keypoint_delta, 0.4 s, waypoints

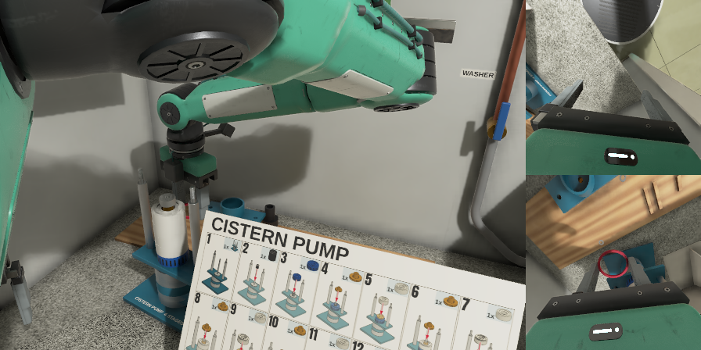R -140 462 752, 0 100 1, 76 1 -65, 56. L -386 460 440, 0 100 0, -93 0 -36, 110. Base. Camera 1402, 0 46 89, 100 0 0

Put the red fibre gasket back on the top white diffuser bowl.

R480374412498499490501499509 L500500500500500500500500500 B500500500
